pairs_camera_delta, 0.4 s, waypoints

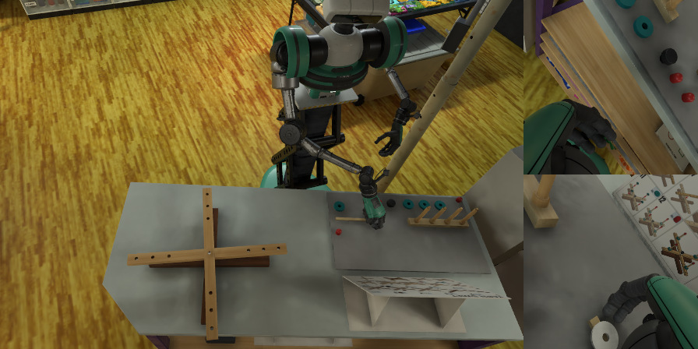R 454 185 1416, -8 59 81, 51 72 -47, 49, tips 15 15 124, 24 79 125, 6 78 125, -10 41 66, -22 39 60. L 540 -121 1546, -86 51 6, -49 -80 -34, 52, tips 15 -13 124, 21 -80 125, 4 -81 125, -12 -80 121, -27 -83 110. Base. Camera 2077, 8 -59 -80

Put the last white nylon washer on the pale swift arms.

R: position x=+0 y=+0 z=+0 rotation rx=+0.2 ry=-0.2 rz=+0.2 grip=-4 thumb thumb_x=+0 thumb_y=+4 thumb_z=+0 index index_x=+0 index_y=-4 index_z=+0 middle middle_x=+0 middle_y=-3 middle_z=+0 ring ring_x=+0 ring_y=-1 ring_z=+0 little little_x=+1 little_y=-1 little_z=+0 | L: position x=+0 y=+0 z=+0 rotation rx=-0.3 ry=-0.1 rz=+0.1 thumb thumb_x=+0 thumb_y=+1 thumb_z=+0 index index_x=+0 index_y=+0 index_z=+0 middle middle_x=+0 middle_y=-1 middle_z=+0 ring ring_x=+0 ring_y=+0 ring_z=+0 little little_x=+0 little_y=+1 little_z=+0 | base forward=+0 left=+0 turn_left=+0.0
